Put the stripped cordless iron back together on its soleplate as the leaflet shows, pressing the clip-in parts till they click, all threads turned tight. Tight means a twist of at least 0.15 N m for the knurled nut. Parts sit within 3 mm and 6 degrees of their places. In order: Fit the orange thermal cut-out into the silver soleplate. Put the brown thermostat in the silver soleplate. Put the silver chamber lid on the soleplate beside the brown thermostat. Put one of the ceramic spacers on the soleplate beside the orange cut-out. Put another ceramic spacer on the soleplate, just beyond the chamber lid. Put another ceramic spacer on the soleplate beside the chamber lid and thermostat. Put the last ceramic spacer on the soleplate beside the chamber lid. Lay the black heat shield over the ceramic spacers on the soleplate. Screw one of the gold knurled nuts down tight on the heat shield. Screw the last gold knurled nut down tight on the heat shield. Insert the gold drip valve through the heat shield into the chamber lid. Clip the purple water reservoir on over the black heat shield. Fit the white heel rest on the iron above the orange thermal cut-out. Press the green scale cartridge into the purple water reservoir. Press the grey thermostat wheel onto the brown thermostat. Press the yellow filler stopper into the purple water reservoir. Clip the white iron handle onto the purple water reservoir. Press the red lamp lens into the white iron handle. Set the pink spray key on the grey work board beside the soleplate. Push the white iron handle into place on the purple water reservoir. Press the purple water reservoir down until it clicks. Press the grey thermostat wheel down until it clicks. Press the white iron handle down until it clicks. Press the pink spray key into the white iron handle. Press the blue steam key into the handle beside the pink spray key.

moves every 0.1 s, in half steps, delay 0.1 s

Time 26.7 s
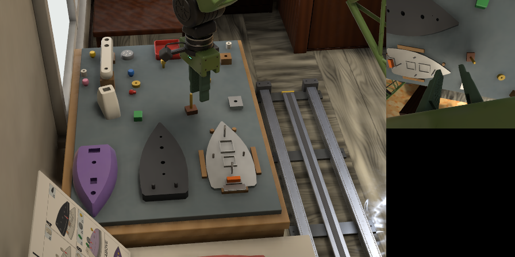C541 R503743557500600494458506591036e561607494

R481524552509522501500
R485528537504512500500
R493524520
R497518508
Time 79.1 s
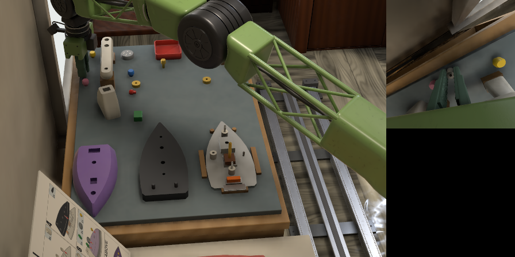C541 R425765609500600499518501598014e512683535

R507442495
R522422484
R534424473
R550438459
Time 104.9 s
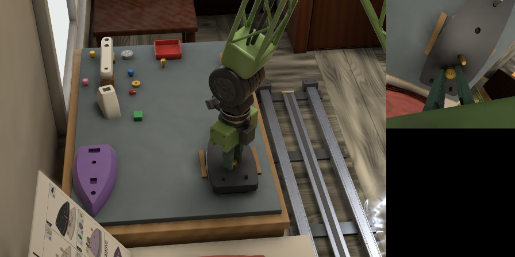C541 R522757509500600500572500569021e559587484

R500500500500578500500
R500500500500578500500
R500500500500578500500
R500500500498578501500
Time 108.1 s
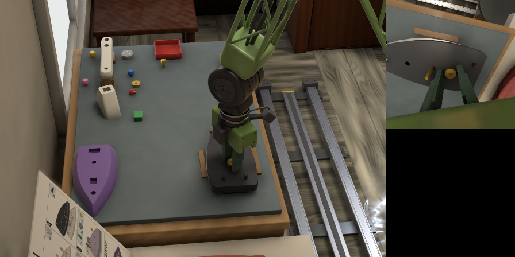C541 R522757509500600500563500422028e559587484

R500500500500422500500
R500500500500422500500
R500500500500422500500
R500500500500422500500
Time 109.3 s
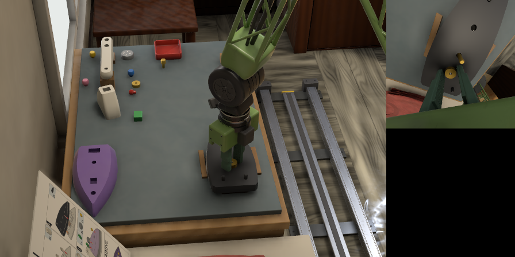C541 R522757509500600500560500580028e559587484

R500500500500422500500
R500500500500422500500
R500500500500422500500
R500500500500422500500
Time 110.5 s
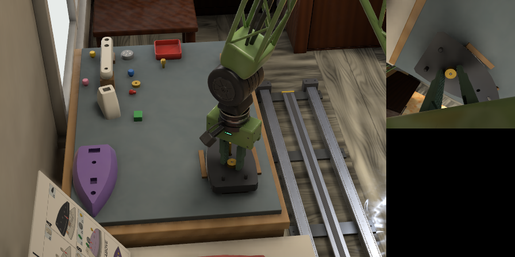C541 R521757509500600500408500539028e559588484

R500500500501422502500
R500500500500422500500
R500500500500422500500
R500500500500422500500
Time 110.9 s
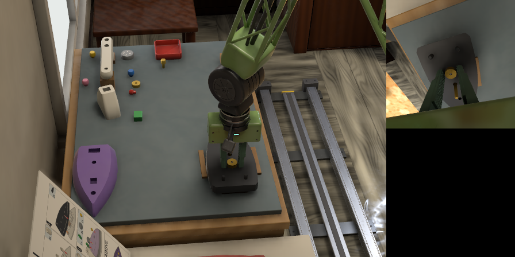C541 R521757509500600500402500480028e559587484

R500500500500422500500
R500500500500424500500
R500500500500444500500
R500500500500474500500
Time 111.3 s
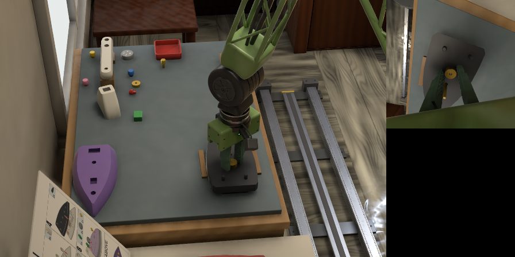C541 R522757509500600500426500433028e559588484

hold
hold
R500500500500502500485
hold
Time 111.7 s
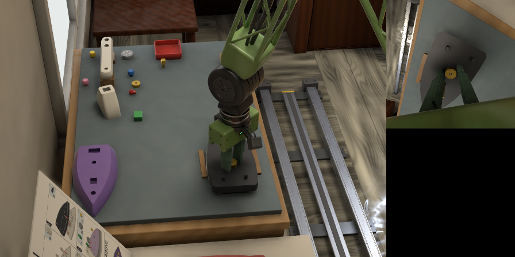C541 R522757509500600500428500431025e559588484

hold
hold
hold
hold
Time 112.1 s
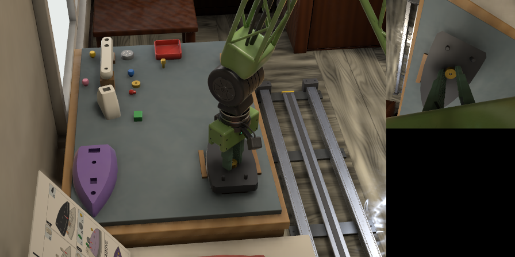C541 R522757509500600500428500431022e559588484

hold
hold
R500500500500534500500
R500500500500566500500
R500500500500576500500
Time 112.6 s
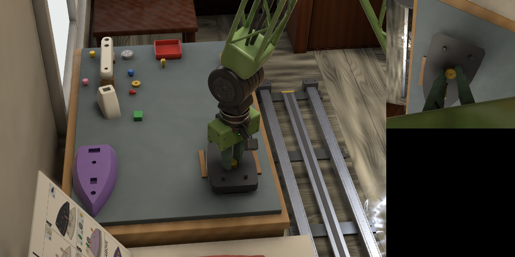C541 R521757509500600500413500451022e559588484

R500500500500578500500
R500500500500578500500
R500500500500578500500
R500500500500578500500
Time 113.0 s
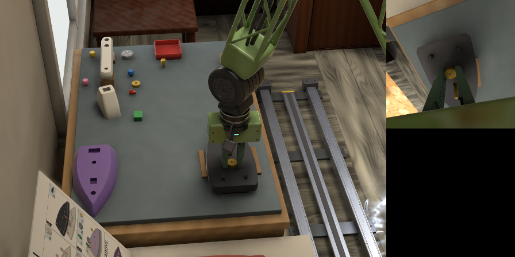C541 R521757509500600500400500509022e559588484

R500500500500578500500
R500500500500578500500
R500500500500578500500
R500500500500578500500
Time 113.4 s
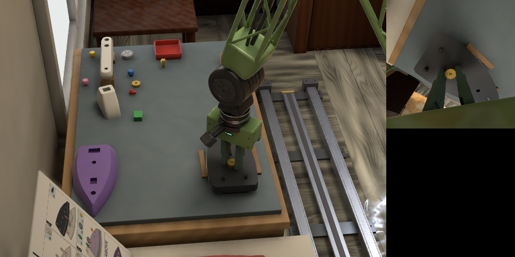C541 R521757509499600500423500564022e559588484

R500500500500578500500
R500500500500578500500
R500500500500578500500
R500500500498580501500
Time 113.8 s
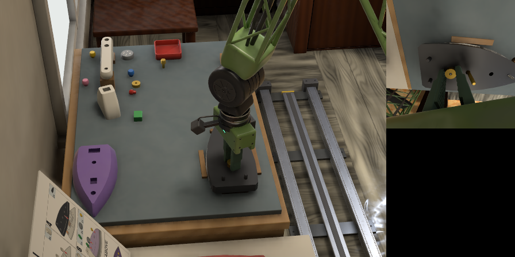C541 R521758509500600500473500596022e559588484

R500500500498580501500
R500500500499578498500
R500500500499578498500
R500500500500578500500
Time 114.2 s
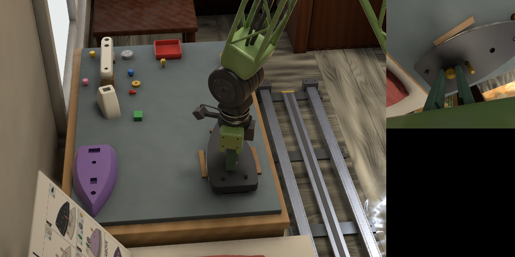C541 R521758509500600500533500594022e559588484

R500500500500578500500
R500500500498578501500
R500500500498578501500
R500500500500578500500
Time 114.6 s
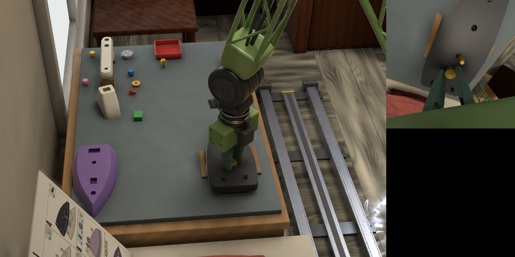C541 R521758510500600500581500559022e559588484

R500500500500578500500
R500500500500578500500
R500500500500578500500
R500500500500578500500
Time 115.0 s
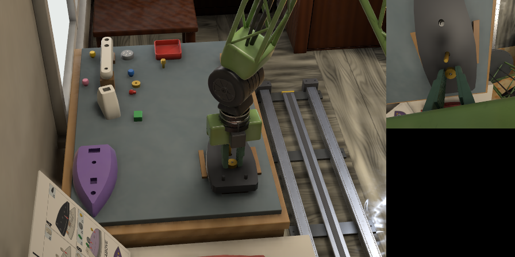C541 R522758510500600500600500502022e559588484

R500500500500578500500
R500500500500578500500
R500500500500578500500
R500500500500578500500
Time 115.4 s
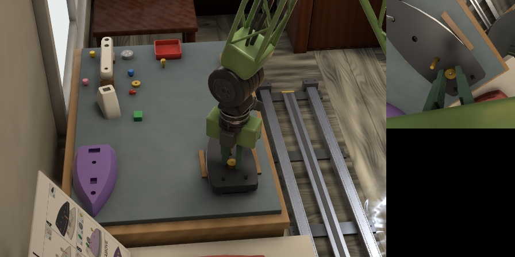C541 R522758510500600500584500445022e559588484

R500500500500578500500
R500500500500578500500
R500500500500578500500
R500500500500578500500
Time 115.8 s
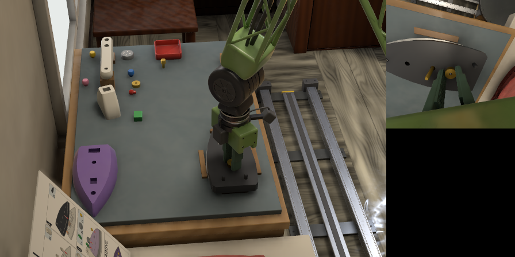C541 R522758510500600500538500407022e559588484

R500500500500578500500
R500500500500578500500
R500500500500578500500
R500500500500572500500
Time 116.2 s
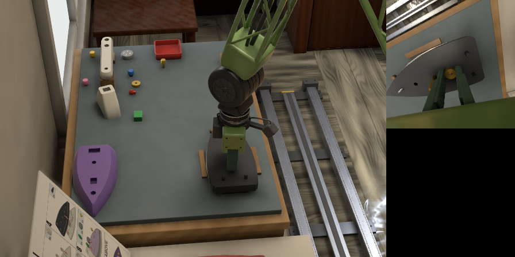C541 R522758509500600500478500402022e558588484

R500500500500544500500
hold
R500500500500502500500
hold
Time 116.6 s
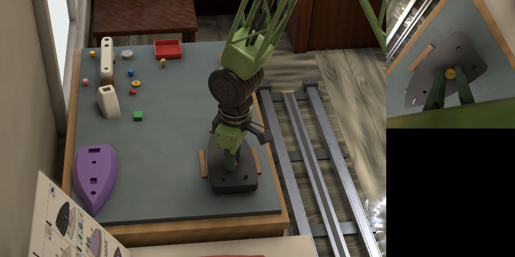C541 R522758509500600500460500408022e558588484

R500500500500500500510
R500500500500500500506
hold
hold
R500500500500494500500
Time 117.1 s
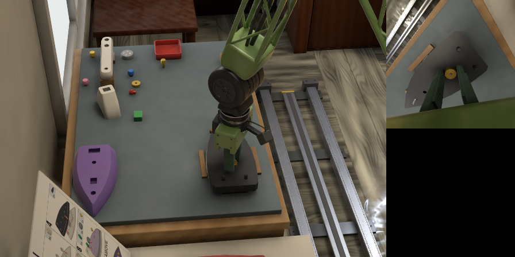C541 R522758509500600500460500409028e558588484

R500500500500466500500
R500500500500438500500
R500500500500424500500
R500500500500422500500
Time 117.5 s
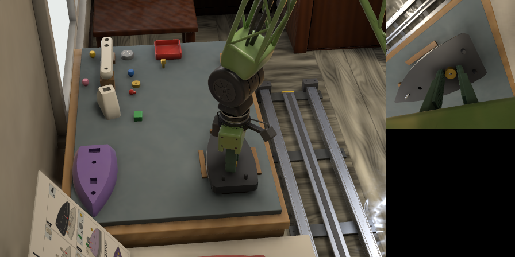C541 R522758509500600500491500400028e558588484

R500500500500422500500
R500500500500422500500
R500500500500422500500
R500500500500422500500
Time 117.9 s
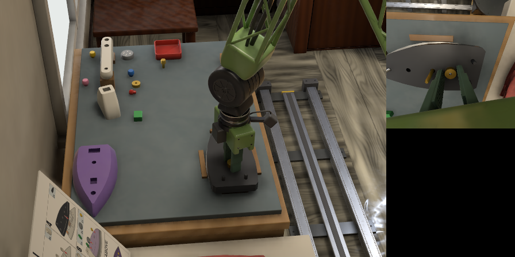C541 R522758509500600500550500413028e558588484

R500500500500422500500
R500500500500422500500
R500500500500422500500
R500500500500422500500
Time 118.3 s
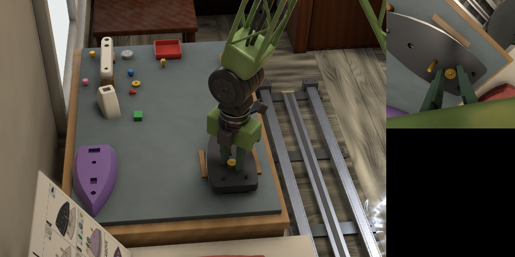C541 R522758509500600500590500457028e558588484

R500500500500422500500
R500500500500422500500
R500500500500422500500
R500500500500422500500
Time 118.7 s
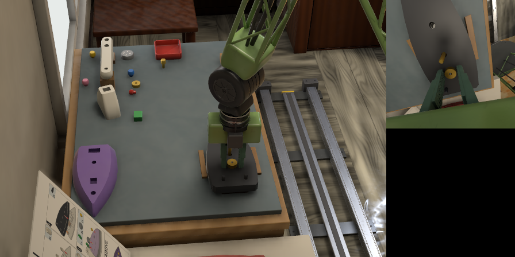C541 R522758509500600500599500516028e559588484

R500500500500422500500
R500500500500422500500
R500500500500422500500
R500500500500422500500
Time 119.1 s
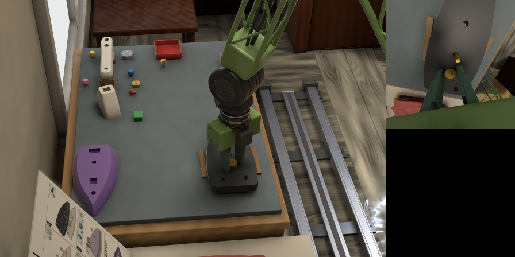C541 R522758509500600500572500569028e559588484

R500500500500422500500
R500500500500422500500
R500500500500422500500
R500500500500422500500
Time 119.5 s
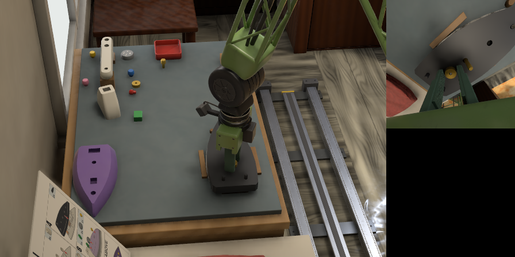C541 R522758509500600500520500598028e559588484

R500500500500422500500
R500500500500422500500
R500500500500422500500
R500500500500422500500
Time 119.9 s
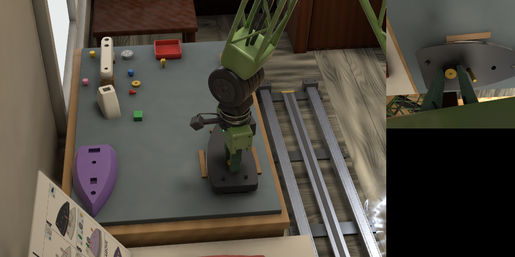C541 R522758509500600500461500592028e559588484

R500500500500422500500
R500500500500422500500
R500500500501422502500
R500500500501422502500
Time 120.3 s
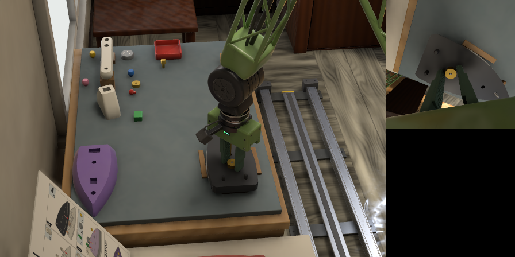C541 R522758509500600500416500554028e559588484

R500500500500422500500
R498500501500422500500
R500500500500422500500
R500500500500424500500
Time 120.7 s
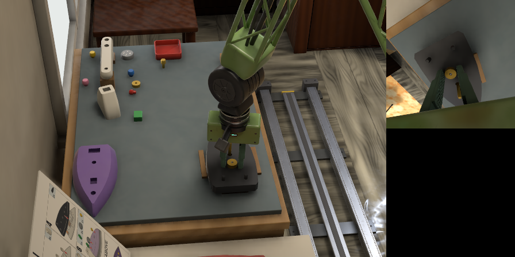C541 R521758510500600500400500496028e559588484

R500500500500424500500
R500500500500422500500
R500500500500426500500
R500500500500456500500
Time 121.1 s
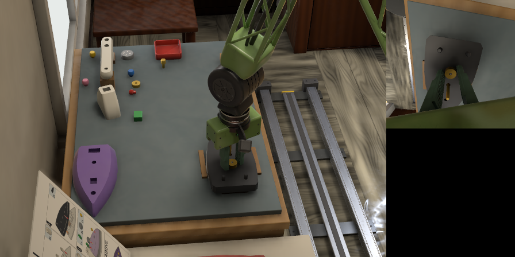C541 R521758509500600500419500441028e558588484

R500500500501486502500
hold
R500500500500500500500
hold
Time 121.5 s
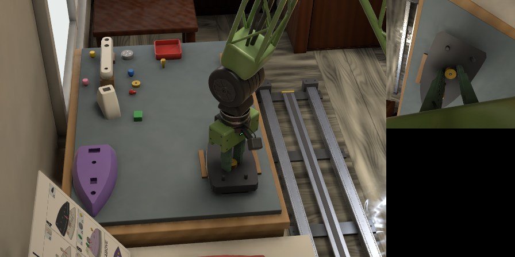C541 R521758509500600500428500431028e559588484

R500500500500500500485
hold
hold
hold
hold
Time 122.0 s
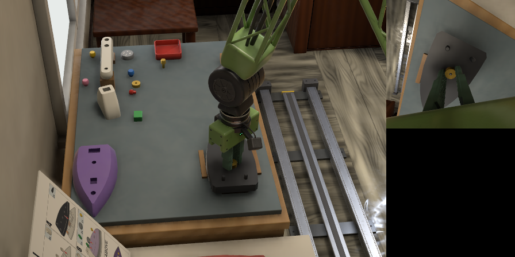C541 R521758509500600500428500431021e559588484

hold
R500498500500500500490
hold
hold
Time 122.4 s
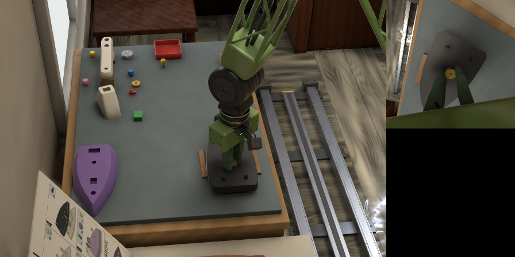C541 R521758509500600500428500431020e558588484

hold
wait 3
R500496500500534500500
R500496500500568500500
R500498500500578500500
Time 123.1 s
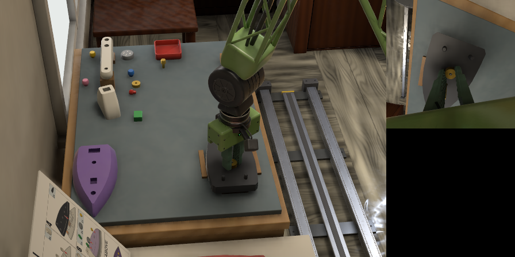C541 R521758509500600500413500451020e559588484

R500498500500578500500
R500496500500578500500
R500496500500578500500
R500498500500578500500
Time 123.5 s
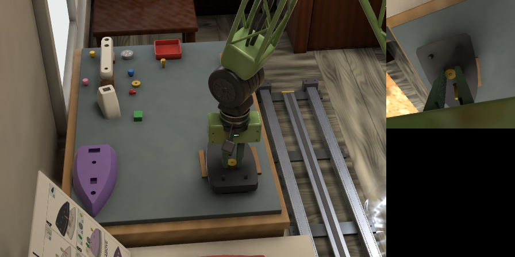C541 R521758509500600500400500510020e559588484

R502498499500578500500
R502496499498578501500
R500496500498578501500
R500498500499578498500
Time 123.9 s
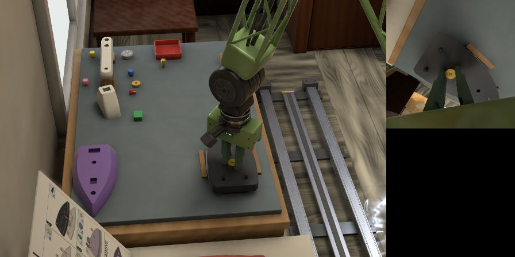C541 R522758509499600500423499564020e559588484

R500498500499578498500
R499498498500578500500
R500498500500578500500
R500496500498578501500
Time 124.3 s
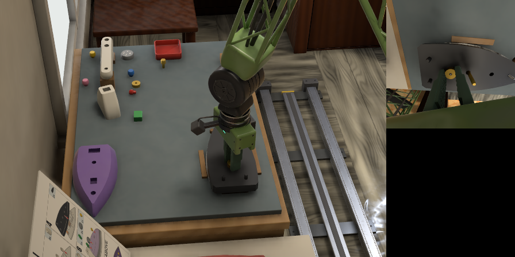C541 R522758509500600500473500596020e558588484

R500496500498578501500
R500498500500578500500
R500498500499578498500
R500496500500580500500
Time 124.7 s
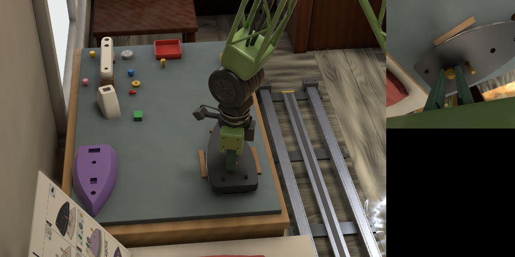C541 R521758509500600500533500594020e558588484

R500498500500580500500
R500498500500578500500
R500496500498578501500
R500496500498578501500
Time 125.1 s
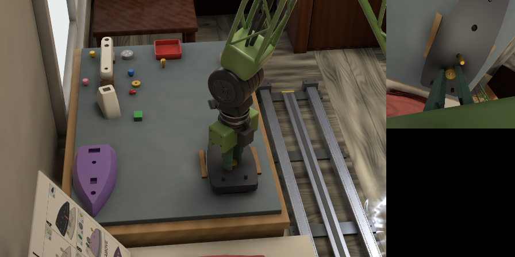C541 R521758509500600500581500559020e558588484

R500498500500578500500
R500498500500578500500
R500496500500578500500
R500496500500578500500
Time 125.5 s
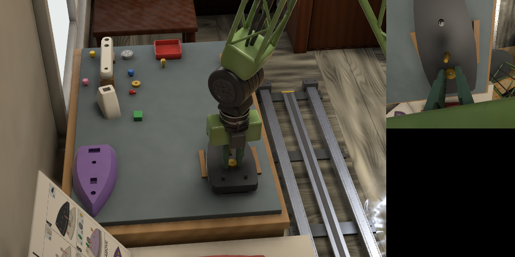C541 R522758509500600500600500502020e558588484

R499498498500578500500
R502498499500578500500
R502496499498578501500
R500496500500578500500
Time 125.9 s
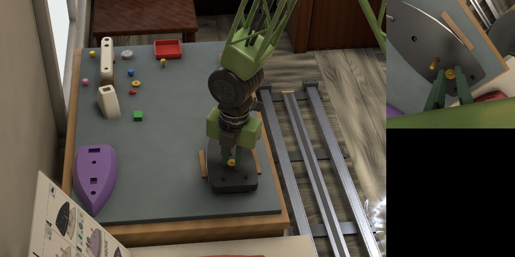C541 R522758509500600500584500445020e559588484

R500498500500578500500
R500498500500578500500
R500498500500578500500
R499498498500578500500
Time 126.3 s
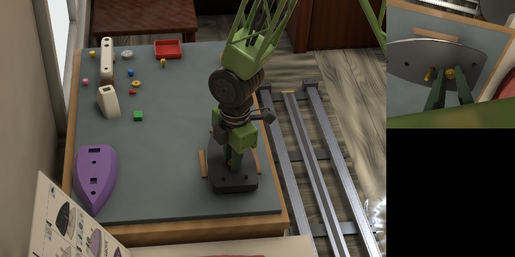C541 R522758509500600500538500407020e558588484

R500496500500578500500
R500496500500578500500
R500498500500578500500
R500498500500572500500
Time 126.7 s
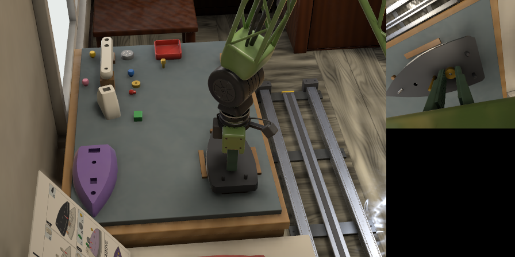C541 R521758509500600500478500402020e558588484

R500496500500544500500
R500496500500516500500
hold
hold
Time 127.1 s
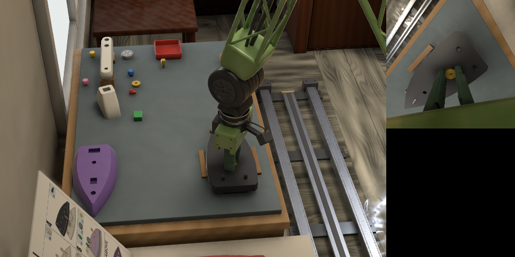C541 R521758509500600500459500409020e558588484

hold
hold
R500498500500500500510
R500498500500500500508
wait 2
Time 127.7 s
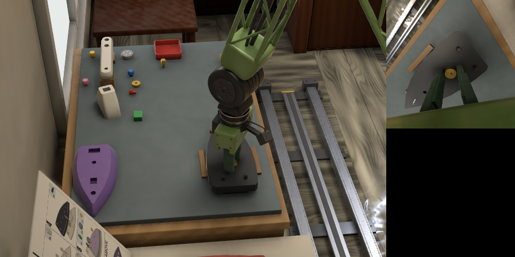C541 R521758509500600500459500409028e558588484

R500500500500482500500
R502500499500450500500
R500500500500428500500
R500500500500422500500
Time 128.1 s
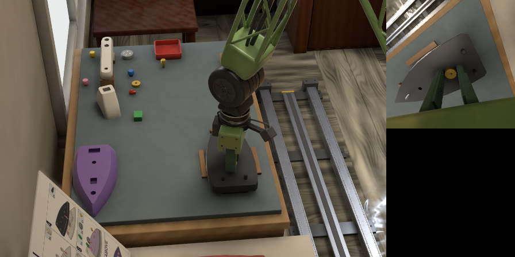C541 R522758509500600500491500400028e559588484

R500500500500422500500
R500500500500422500500
R500500500500422500500
R500500500500422500500
